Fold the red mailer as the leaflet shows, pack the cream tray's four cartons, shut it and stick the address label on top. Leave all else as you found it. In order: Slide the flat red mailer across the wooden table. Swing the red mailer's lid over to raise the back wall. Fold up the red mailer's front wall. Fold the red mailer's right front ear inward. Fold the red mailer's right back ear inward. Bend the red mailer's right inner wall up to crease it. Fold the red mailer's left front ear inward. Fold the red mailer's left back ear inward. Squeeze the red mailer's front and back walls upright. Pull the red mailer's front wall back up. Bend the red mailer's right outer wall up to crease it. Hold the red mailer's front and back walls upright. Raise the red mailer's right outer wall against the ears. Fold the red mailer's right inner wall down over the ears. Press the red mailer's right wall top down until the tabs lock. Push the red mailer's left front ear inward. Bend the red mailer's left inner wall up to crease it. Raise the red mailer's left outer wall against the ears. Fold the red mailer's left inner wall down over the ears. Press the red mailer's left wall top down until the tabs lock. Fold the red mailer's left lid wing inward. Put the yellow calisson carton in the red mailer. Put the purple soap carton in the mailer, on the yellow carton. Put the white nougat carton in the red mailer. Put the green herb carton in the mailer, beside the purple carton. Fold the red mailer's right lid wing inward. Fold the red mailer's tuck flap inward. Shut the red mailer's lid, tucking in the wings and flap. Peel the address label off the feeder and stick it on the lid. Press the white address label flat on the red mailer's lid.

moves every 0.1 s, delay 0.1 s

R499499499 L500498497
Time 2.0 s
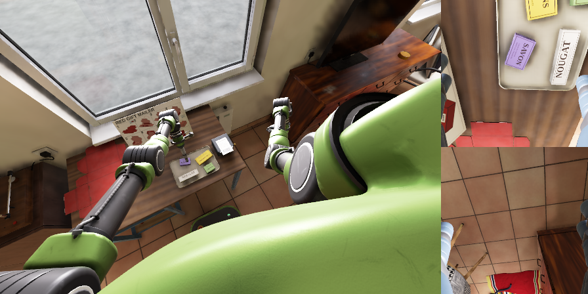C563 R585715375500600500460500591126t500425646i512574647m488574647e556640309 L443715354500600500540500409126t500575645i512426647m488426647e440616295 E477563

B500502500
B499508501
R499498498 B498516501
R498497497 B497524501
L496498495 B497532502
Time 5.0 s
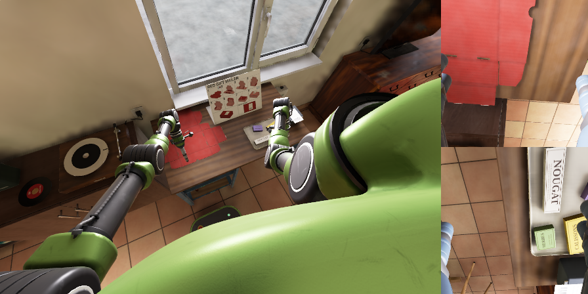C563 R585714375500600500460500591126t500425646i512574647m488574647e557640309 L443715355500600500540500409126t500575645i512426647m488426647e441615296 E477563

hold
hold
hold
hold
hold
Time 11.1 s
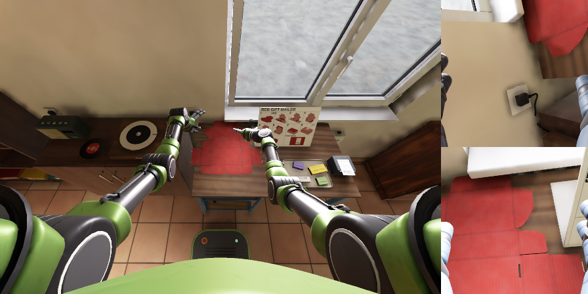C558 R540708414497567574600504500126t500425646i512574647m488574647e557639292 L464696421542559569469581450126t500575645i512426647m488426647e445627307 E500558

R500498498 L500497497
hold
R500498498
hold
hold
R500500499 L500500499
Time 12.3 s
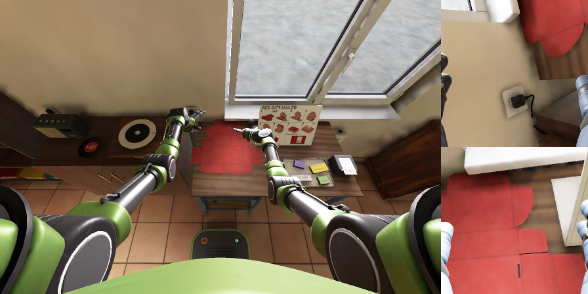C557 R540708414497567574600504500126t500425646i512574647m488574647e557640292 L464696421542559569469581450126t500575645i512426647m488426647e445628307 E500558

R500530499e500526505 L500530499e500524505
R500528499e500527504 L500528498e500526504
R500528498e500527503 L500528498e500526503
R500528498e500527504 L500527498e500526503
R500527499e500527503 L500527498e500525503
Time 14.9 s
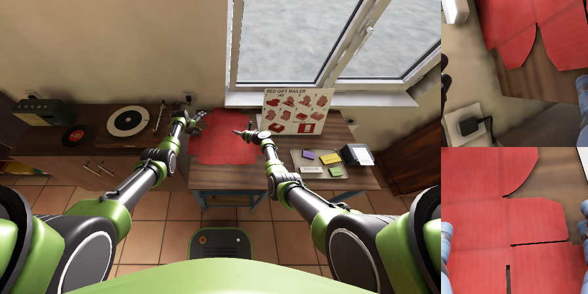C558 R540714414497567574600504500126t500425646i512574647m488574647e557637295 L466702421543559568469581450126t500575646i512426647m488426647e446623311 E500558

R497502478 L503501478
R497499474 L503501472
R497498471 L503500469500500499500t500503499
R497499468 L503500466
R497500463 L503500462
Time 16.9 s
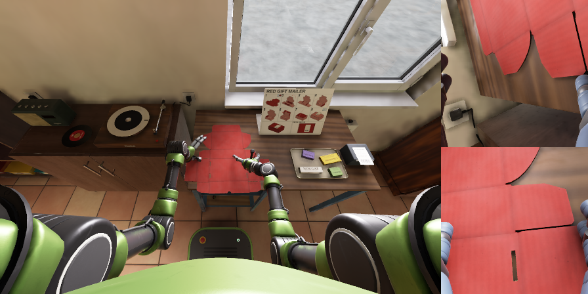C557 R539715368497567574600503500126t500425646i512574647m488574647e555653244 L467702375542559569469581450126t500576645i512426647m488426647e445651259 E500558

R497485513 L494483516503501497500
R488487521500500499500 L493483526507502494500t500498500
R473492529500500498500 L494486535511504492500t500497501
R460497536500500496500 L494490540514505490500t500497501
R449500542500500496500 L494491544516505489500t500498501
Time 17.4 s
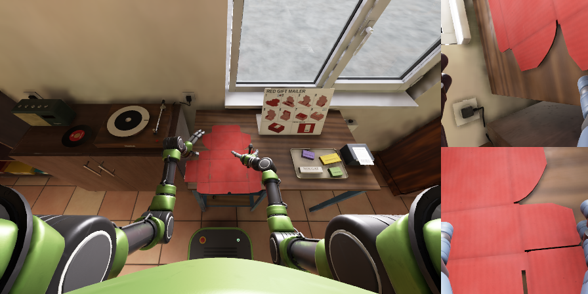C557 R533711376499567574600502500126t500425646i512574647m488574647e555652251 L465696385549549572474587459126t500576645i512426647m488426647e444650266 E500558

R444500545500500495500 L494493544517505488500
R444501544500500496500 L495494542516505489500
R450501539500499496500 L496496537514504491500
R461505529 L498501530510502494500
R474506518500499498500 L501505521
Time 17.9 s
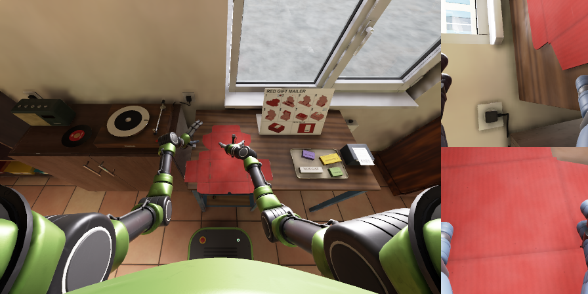C557 R512712393503567574600495501126t500425646i512574647m488574647e549649270 L464695402559526576485597480126t500575646i512426647m488426647e442646277 E500558

R486506509 L502505512
hold
L501501501500500500500
L501500499
hold
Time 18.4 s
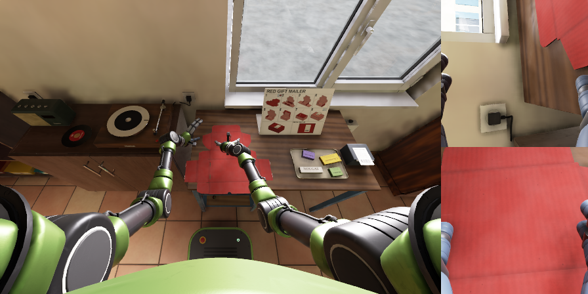C557 R510714394503567574600495501126t500425646i512574647m488574647e547647274 L465696404559524577485597481126t500575646i512426647m488426647e441645281 E500558

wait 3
L500500499
R500500499e499493504 Le500493504
Re498486506 Le499486506
Re497479510 Le499478509
Re497474512 Le499474510
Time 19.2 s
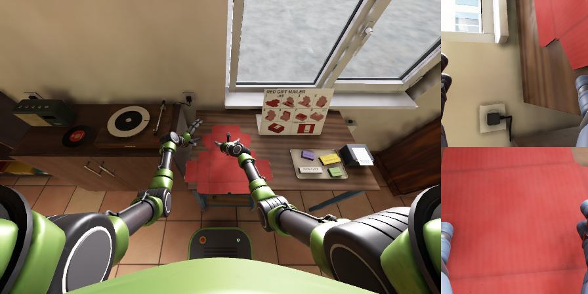C557 R510717395503567574600495501126t500425646i512574647m488574647e547648275 L465700404559524577485597481126t500575646i512426647m488426647e441645282 E500558

Re497472513 Le499471511
R501499499e497472513 Le499472512
R501498499e497475513 L500498499e499475511
Re497481510 Le499481509
hold
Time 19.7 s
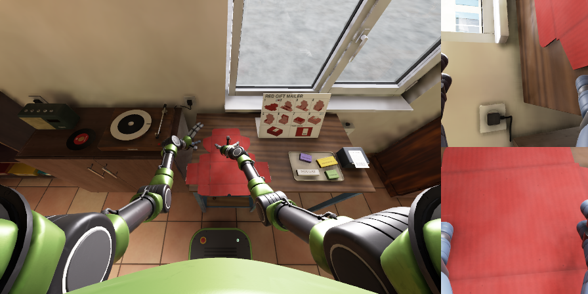C557 R510725394503567574600495501126t500425646i512574647m488574647e546646279 L464707404559524577486597481126t500575646i512426647m488426647e441643285 E500558

hold
L501499499
hold
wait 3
R498499498 L498499498 B500498501
R496499498500501500500 L496499498500501500500 B501494502
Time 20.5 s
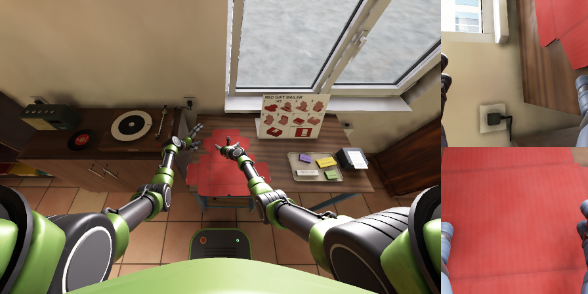C557 R510725394503567574600495501126t500425646i512574647m488574647e546645280 L465708404559524577485597481126t500575646i512426647m488426647e441642286 E500558

R493499497 L494499498 B502490503
R493499497 L493498498 B502488504
R493499497500501501500 L493499499500501500500 B501488504
R492499497 L493498498 B501489503
R493498496 L494498498 B501492502
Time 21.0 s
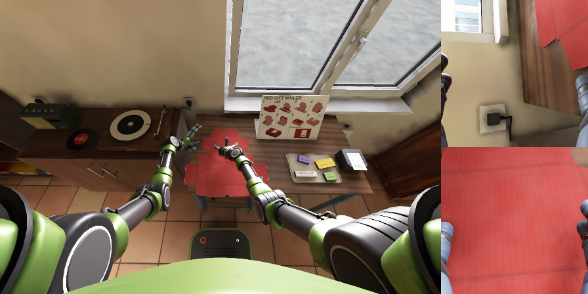C558 R507725394504567574600495500126t500425646i512574647m488574647e544645279 L462708404560524576485597480126t500575646i512426647m488426647e440642286 E500558

L495499498
R497499498
R498499499
L499499499
hold
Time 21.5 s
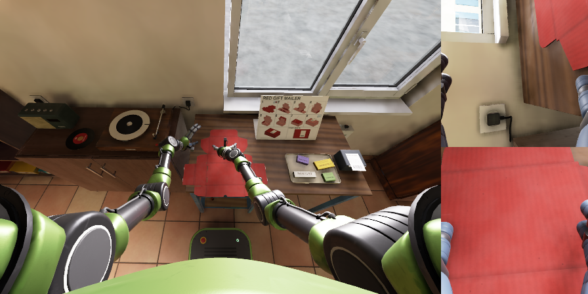C557 R506725393504567574600495499126t500425646i512574647m488574647e544645279 L461708404561524576485597481126t500575646i512426647m488426647e440642286 E500558

hold
R501504500500499500500 L506505497502503502500
R500509501500498500500 L510510495504505504500
R500513501 L513512494505506505500
R500514500 L514510495504505505500
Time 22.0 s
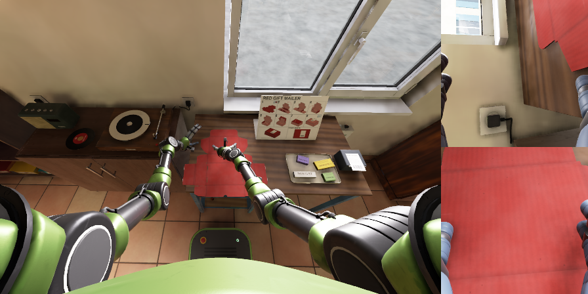C557 R506727394503567574600495501126t500425646i512574647m488574647e543644282 L463710403563524574482597484126t500575646i512426647m488426647e440642287 E500558

L514506497
R501508497 L513502498
R502507497 L510501499
R502507497499500500500
Rm500497501
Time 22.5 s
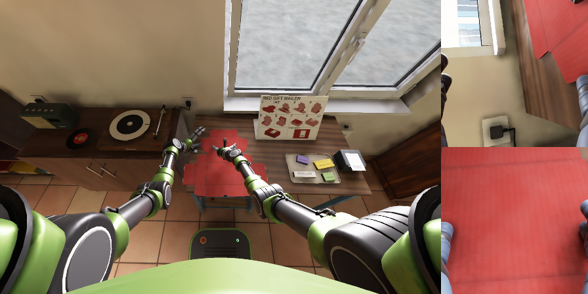C557 R505728395502566575600495501126t500425646i512574647m488576646e543643285 L466711403564524573478597487126t500576645i512426647m488426647e441642288 E500558

Rm500496502
hold
Rm500495502
hold
L504498500
Rm500494502 L504496500
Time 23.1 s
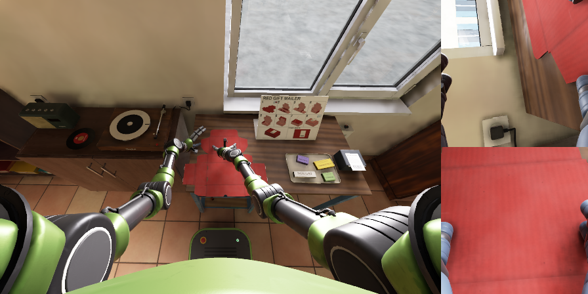C557 R506728396503566575600495501126t500425645i512574647m488576646e543643285 L467711403564525573477596487126t500576645i512426647m488426647e441642288 E500558

L505492500
Rm500494503 L505489499
Rm500493503 L506485499t500496502
L509482499
L512479499t500495502
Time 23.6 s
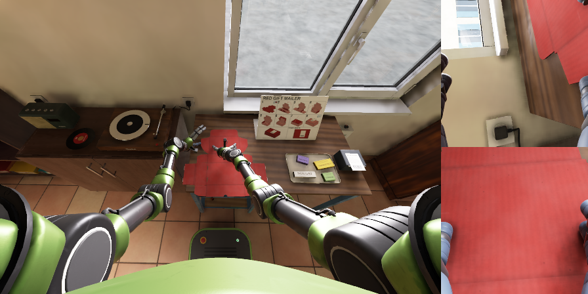C557 R506728395503566575600495501126t500425645i512574647m488576646e543643285 L467707403564525573477596487126t500578644i512426647m488426647e442643286 E500558

Rm500492503 L515479499t500494502
L518481499t500493503
L519484499t500493503
Rm500491503 L516489500t500494503
L510494500t500495502
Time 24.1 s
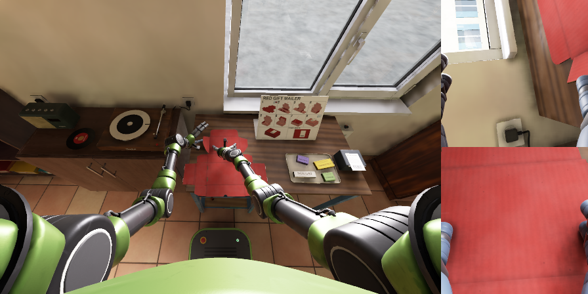C557 R506728396503566575600495501126t500425645i512574647m488575646e543643286 L472700403563526573476596487126t500574646i512426647m488426647e444645282 E500558

L497497501
L484498501t500501499
Rm500491504 L473509500t500504498
Rt500502501 L471521499
L476531499
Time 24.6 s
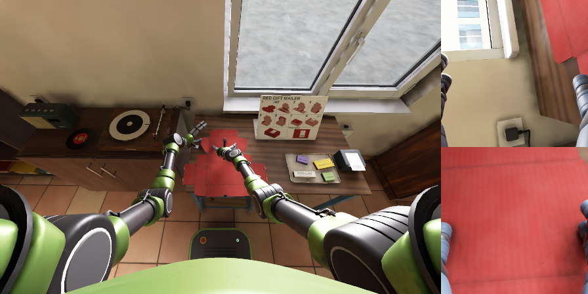C557 R505728396503566575600494501126t500424645i512574647m488575647e543643285 L466703403564524573479597487126t500574646i512426647m488426647e442644283 E500558

Rt500502501 L485532500
Rt500502501m500490503 L492524500t500501500
hold
hold
hold
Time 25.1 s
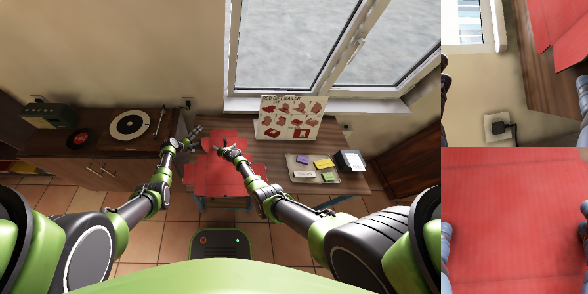C557 R505728395503566575600495501126t500424645i512574647m488575646e543643285 L463710403564524573479597487126t500575645i512426647m488426647e440642288 E500558

Rt500503501m500489504
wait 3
Rm500488504 L501501501
L501501502
Rt500503502 L501501502
Rm500487504
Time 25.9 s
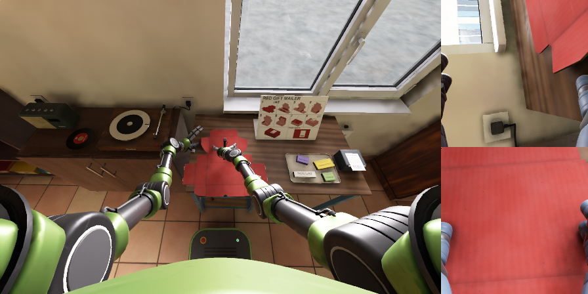C557 R505728395503566575600495501126t500424645i512574647m488575646e543643285 L463710403564524573479597487126t500575645i512426647m488426647e440641288 E500558

hold
Rt500504501
hold
hold
R501498497m500487505
R501489495m500486505
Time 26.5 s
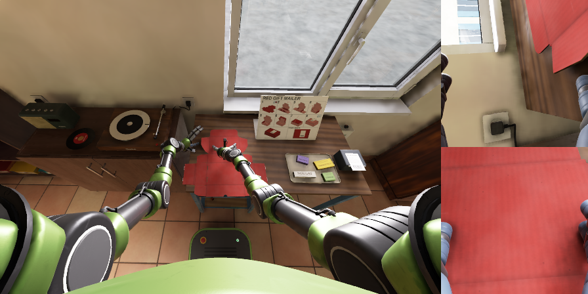C557 R505728395503566575600495501126t500424645i512574647m488575646e543643285 L463710404564524573479597487126t500575645i512426647m488426647e440641289 E500558

R501483483502497501500
R501481468506494502500
R502485447511491502500t500498500m500504499
R503491430514488502500t500497499m500510497
R503496420516486502500m500511496
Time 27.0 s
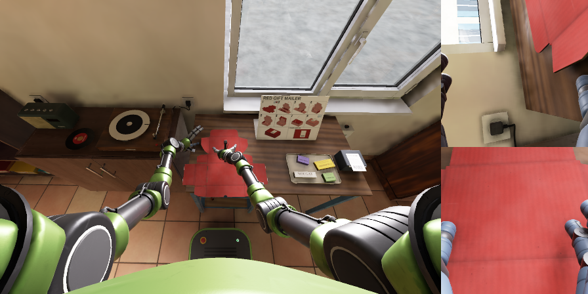C558 R506723384497562578600496507125t500427646i512574647m488565650e549650264 L463710403564524573479597487126t500575645i512426647m488426647e440642286 E500558

R503499415517484503500
R502500414518484503500
R503500414518484503500
R503500416518484503500
R503501421517485503500
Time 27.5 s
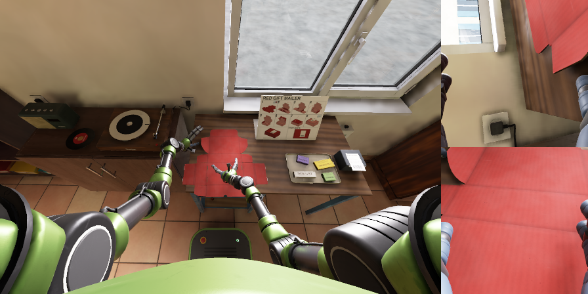C557 R506723350476542588596495528126t500425645i512574647m488574647e558652236 L463710403564524573479597487126t500575645i512426647m488426647e440641287 E500558

R502506436514488503500
R502513454511492502500
R501517474
R501518487 L502500500
R500517495501499500500 L508501498502500501500
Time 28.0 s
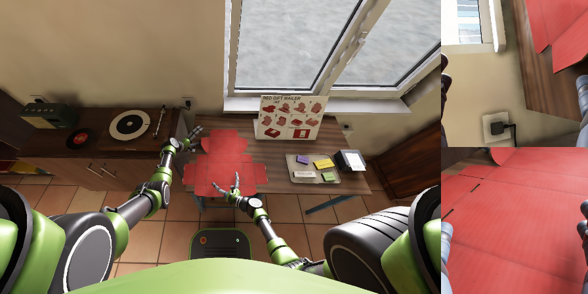C557 R507726333466529589592493538126t500425645i512574647m488574647e560651228 L463710403564524573479597487126t500575645i512426647m488426647e440641288 E500558

R500515498 L516501496504501501500
R500511499 L523501494506501502500
L527502493507501501500
L527503492508501500500
L527502492509501499500
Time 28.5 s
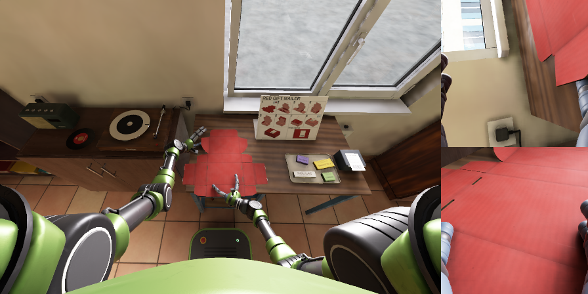C557 R506729334465527589592494538126t500425646i512574647m488575646e559652232 L470711403564521574477597493126t500576645i512426647m488426647e442643286 E500558

Rm500498501 L525500492509501497500
L524497491509502495500
L521493490509504493500
Rt500499500 L518487490509508492500
Rm500497502 L512479489508514492500t500498501
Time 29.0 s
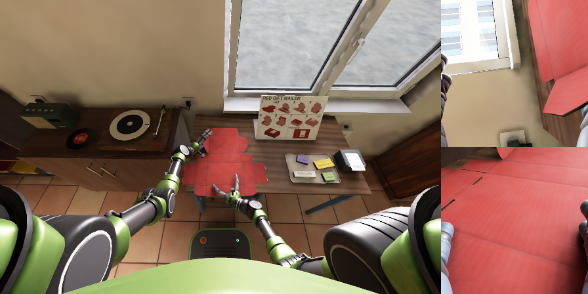C557 R506729333464527589592494538126t500426646i512574647m488575646e559652232 L479710399567509573482598505126t500577645i512426647m488426647e445645283 E500558

L507470487507521492500t500497501
Rt500497499m500496502 L502460484505529493500t500496502
Rm500495502 L500452480503534495500t500495502
Rt500496498 L498447477500534497500t500494503
Rm500494502 L498446475498532498500t500493503
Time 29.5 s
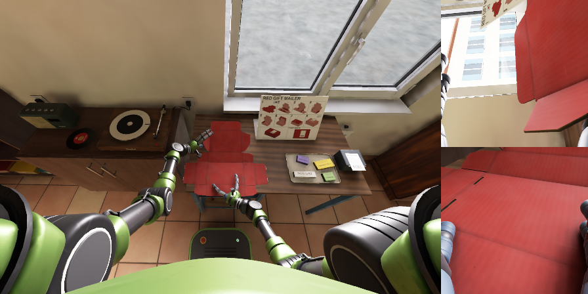C557 R507729334466527590593493537126t500427647i512574647m488576646e559652231 L482697393587498549493598516126t500578644i512426647m488426647e441643285 E500558

Rt500496498m500494502 L498448472496526499500t500493503
Rt500496498m500494502 L499451468495521500500t500494502
Rt500496498m500494502 L499458462494514502500t500495502
Rt500496498m500493503 L501465457494509503500
Rt500496498 L502477451493505504500
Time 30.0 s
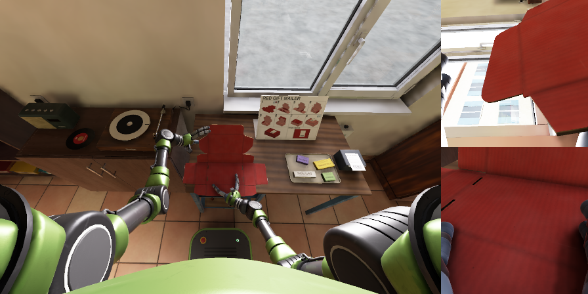C557 R507729334466527590593494537126t500425646i512574647m488575646e559652231 L481679380598501522497599512126t500573646i512426647m488426647e439645280 E500558

L504487449492502504500
L504503451491501504500t500499500
Rm500493503 L504517456491500504500t500501500
L503533464493501503500
Rm500492503 L503544473494500502500t500503499
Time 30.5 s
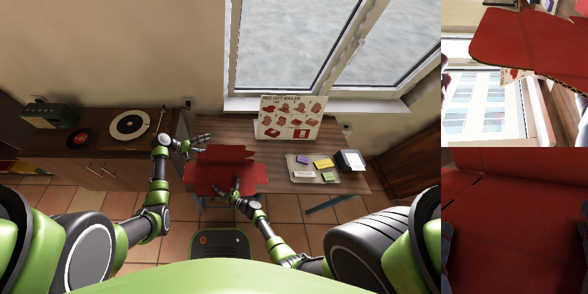C557 R507729334466527590593493537126t500425645i512574647m488575646e559652232 L482677362598509519491600502126t500571647i512426647m488426647e442650265 E500558

L503550484
L503550492t500503498
L504544498499500501500t500504498
Rt500496499 L505537500499500503500
L508531500499500506500t500505498
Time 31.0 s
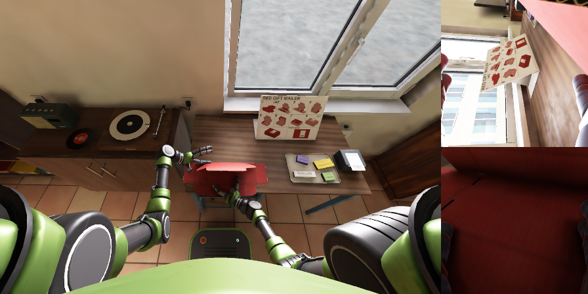C557 R507729334467527590593493536126t500425645i512574647m488575647e559652232 L484695357598510519490599498126t500572646i512426647m488426647e442651264 E500558

Rm500492502 L511528499498500509500t500505498
L512526496497500511500t500505498
L512524493497500512500t500507497
Rm500491503 L509519491497500509500t500510496
Rt500495497 Lt500515494
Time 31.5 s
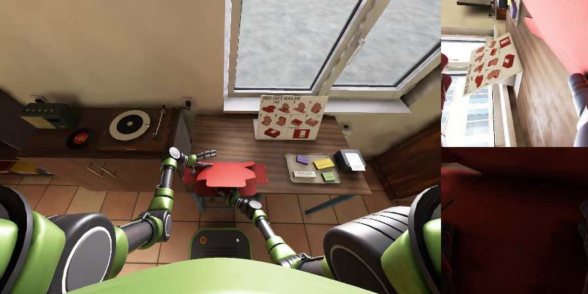C557 R507729334466527590593494537126t500425646i512574647m488575646e559652232 L487704357596523519478597497121t500564649i512426647m488426647e443651264 E500558

Lt500519492
L504508494t500522491
Lt500525490
Rm500490504 Lt500527488
Lt500529487
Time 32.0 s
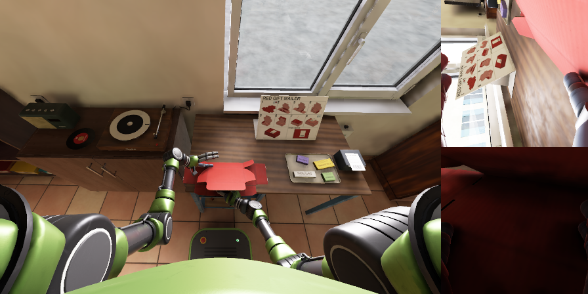C557 R507729334466527590593494537126t500425645i512574647m488575646e559652232 L488705357595526519474596498120t500563650i512426647m488426647e444651264 E500558

Lt500530485
Rm500490504 Lt500532484
Lt500533482
Rm500490504 L502509495t500534481
L498505498497500495500t500535479
Rm500490504 L494499504498499491500
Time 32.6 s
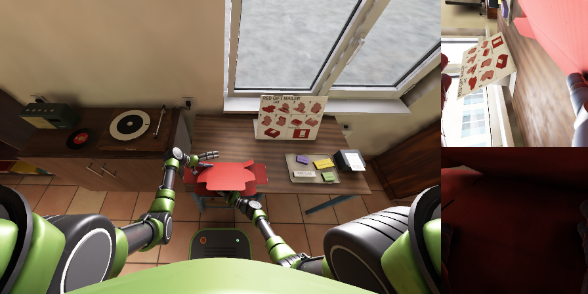C557 R507729334467527590593493536126t500425645i512574647m488574647e559652232 L488704357595525519475597498124t500567648i512426647m488426647e443651264 E500558

L487493517496498487500t500534480
L480489531494497486500t500532481
L475492542493496490500t500526484
L472497546494495496500t500516489
Rm500491503 L465502537497494502500t500506496
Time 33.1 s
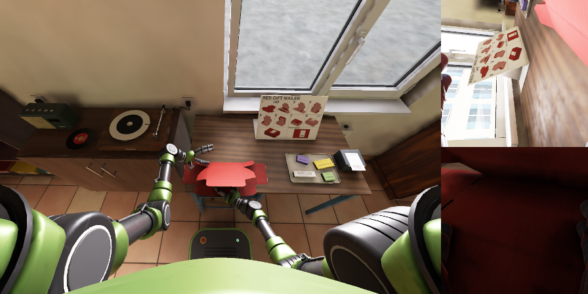C557 R507729334467527590593493536126t500424645i512574647m488574647e559652231 L481701367597512522490599493126t500598632i512426647m488426647e440647276 E500558

L457504524501493506500t500496503
L450504510503492508500t500485511
R500509496 L446504503503491508500t500479513
R500503496t500497499m500491503 L444504500501491507500t500479512
R499497496m500491502 L446504500500491506500t500486507
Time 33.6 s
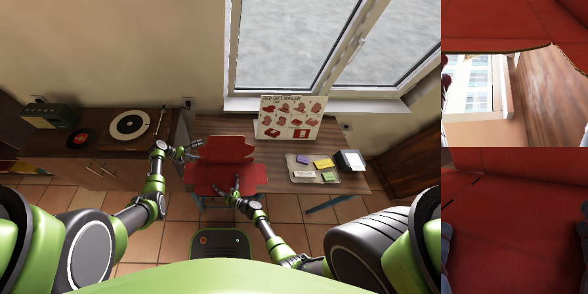C557 R507729334467527590593493536126t500424645i512574647m488574647e559652231 L463703373593520532482598493126t500581643i512426647m488426647e435646278 E500558

R499490497 L453504499499492505500t500494503
R499485497 L462503499499493504500t500499500
R500486499t500499500m500497501 L476501498
R501491498t500502501m500505499
Rt500503501m500508498
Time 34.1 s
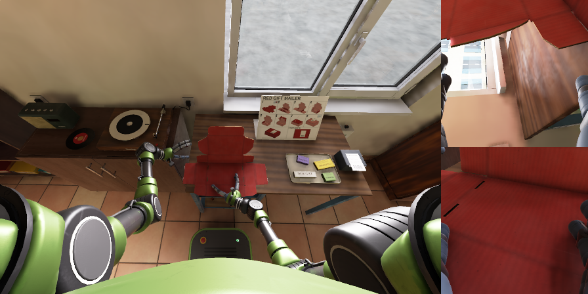C557 R507725332465529589592493538126t500422644i512574647m488567649e560651226 L449704373589524539478597490126t500575645i512426647m488426647e433646276 E500558

Rt500503501
L500500500
Rm500502499
hold
R500500499
L500499498
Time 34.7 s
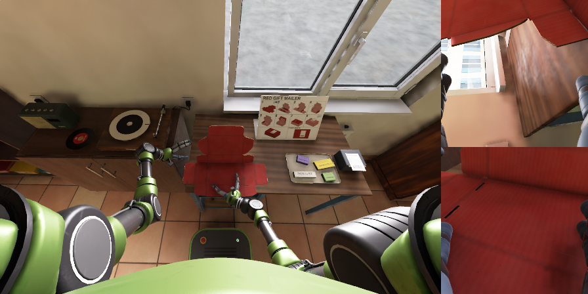C557 R507724332465529589592493538126t500424645i512574647m488574647e560651226 L449704373589524539478597490126t500575645i512426647m488426647e432646276 E500558

R500501499 L500499498
L500499498
hold
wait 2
R503497496502499496500 L501497490499501502500t500491500i500509500m500509500
R506493491503497492500 L501494479498503505500t500487500i500512500m500512500
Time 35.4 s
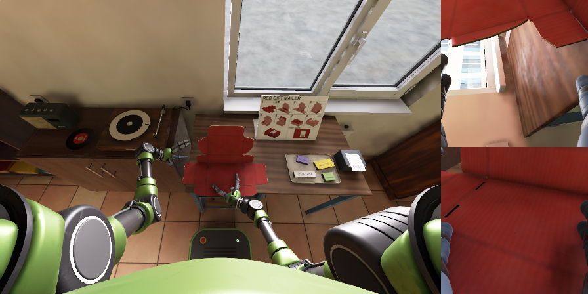C557 R507725332465529589592493538126t500424645i512574647m488574647e560651226 L448704372589524539478597490126t500575645i512426647m488426647e433646275 E500558

R510486485505495486500 L504491463496506509500t500488500i500511500m500511500
R513481479508493480500 L511490453494508514500t500489500i500511500m500511500
R516477475511491473500 L532498457491511520500t500488500i500511500m500511500
R518475472514489468500 L554509468487512526500t500488500i500511500m500511500
R520474471517488464500 L573519481488513533500t500489500i500511500m500511500
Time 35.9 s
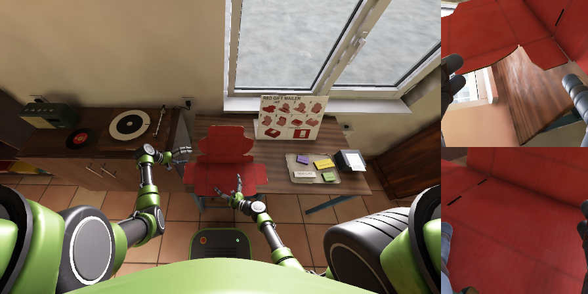C557 R511718325464529589582463545126t500424645i512574647m488574647e563647214 L456703358585545527457589484090t500554646i512446647m488446647e439651264 E500558

R521474471520487462500 L583524488490513538500t500489500i500511500m500511500
R523475470522486462500 L586524491495512537500t500489500i500511500m500511500
R524476468523485462500 L585523491499511533500t500489500i500511500m500511500
R526479467523485462500 L578522492500509525500t500488500i500512500m500512500
R525483468522486462500 L568523494499506519500t500488500i500512500m500512500
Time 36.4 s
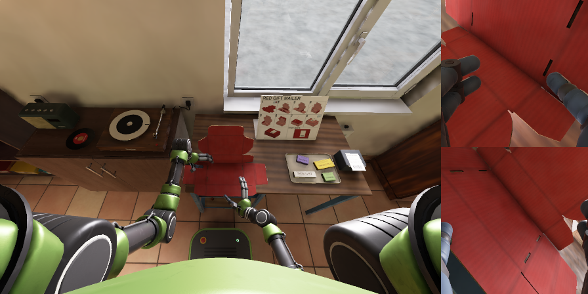C557 R519709314461523589548422541126t500424645i512574647m488574647e565639197 L484712354561579510422561486062t500540646i512460647m488460647e450650266 E500558

R522488473521487463500 L548526497t500497499i500502499m500502499
R517494479520488466500 L528530499499502506500t500488497i500509498m500509498
R511506485517492472500 L512528499t500499500i500501500m500501500
R504517489515496479500 L504522499t500489498i500509499m500509499
R498522493512499488500 L501516499500500500500t500502501i500501501m500501501
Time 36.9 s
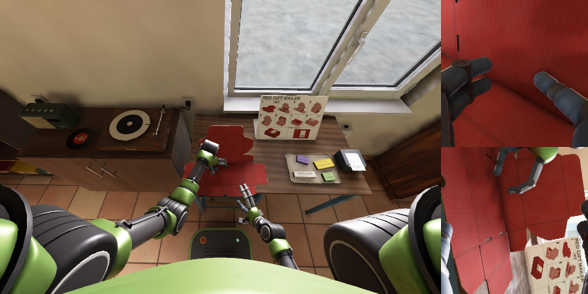C557 R526707306456518588501402521126t500424645i512574647m488574647e571634190 L499723353550586507414550489041t500528645i512470646m488470646e456647273 E500558

R495523496509500496500e544508530 L500511499t500495499i500504499m500504499
R493522498506502500500e534510533 L500509499t500504502i500499501m500499501
R492520501504502502500e526511533 L499509499t500506502
R489515507 L500508499t500509503
R488509515 Lt500511503
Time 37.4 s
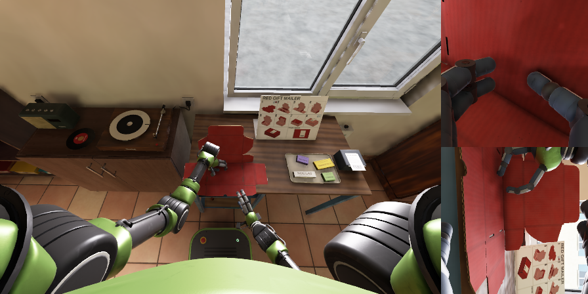C557 R524716305458511590495401510126t500424645i512574647m488574647e584637202 L499726354549587507414550489032t500521643i512472647m488472647e456647275 E500558

R487504521 Lt500513504
R489499525499500499500 Lt500515504
R489491526496499497500 Lt500517504
R490483527491496495500 Lt500518504
R489474528486490492500 Lt500520505
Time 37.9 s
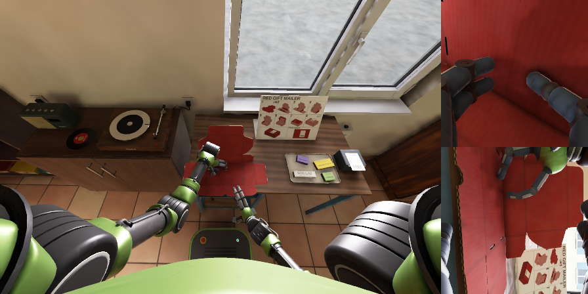C557 R520716313458513590494401511126t500424645i512574647m488574647e578641206 L499726354549587507414550489033t500521643i512472647m488472647e456647275 E500558

R488468531483486492500 Lt500521505
R488464536483485492500t500503501 Lt500522504
R489464541487487493500t500506503 Lt500523504
R492470547492490495500t500509504 Lt500524503
R495479549496491497500t500511505 Lt500525503
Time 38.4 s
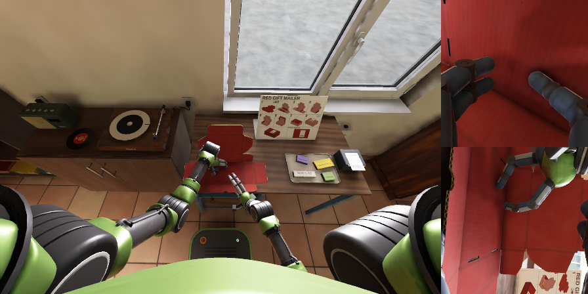C557 R516705325448536577480407530126t500419643i512574647m488574647e565645210 L499725355549587507414550489035t500524645i512472647m488472647e456647275 E500558

R498491549498491499500t500511505 Lt500526503
R499500546500491499500t500511505 Lt500527503
R499508539501491500500t500510504 Lt500527503
R498512531501491500500 Lt500528503
R498515525501491499500t500508503 Lt500529502
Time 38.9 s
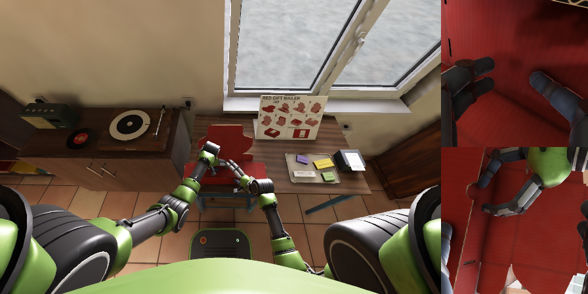C557 R515703340440540569475408531126t500425646i512574647m488574647e558651225 L500725355549587507414550489036t500525645i512472647m488472647e456647275 E500558

R498516519500492499500 Lt500530502
R499513514 Lt500530502
R498510511t500501500 Lt500529502
R498507510503499500500t500497499
Rt500494498 Lt500529501
